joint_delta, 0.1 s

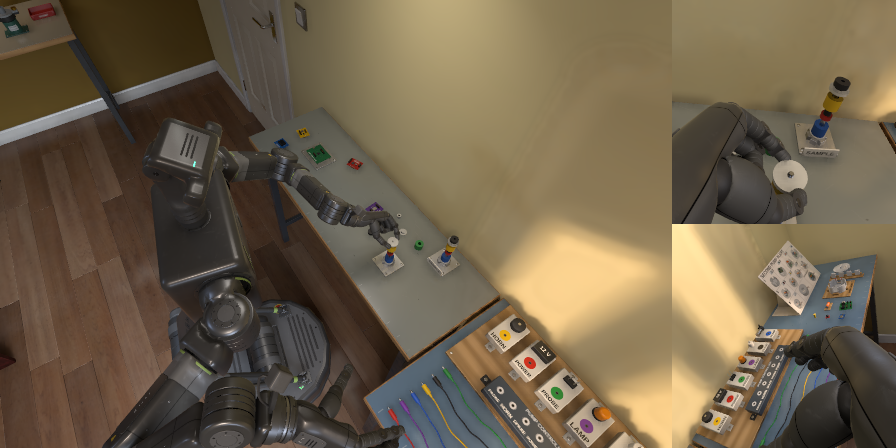R joints 90 143 -41 137 102 -63 98, 206 -463 1320, 79 29 -54, 32 -95 -4, 96, tips 15 -12 123, 21 106 124, 4 106 125, -13 107 122, -28 104 102. L joints 49 25 -68 114 7 -73 121, 486 -32 990, 32 -67 -67, -90 -43 0, 15, tips 16 -26 124, 16 -68 125, 6 -46 63, -10 -43 56, -22 -42 51. Torso joints 357. Base. Camera 126 -534 1962, 19 53 -83, 94 -34 -1

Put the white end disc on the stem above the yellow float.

L499500499499499501500486t499500500i500501500m500500500r500500500l500500500 B500500500
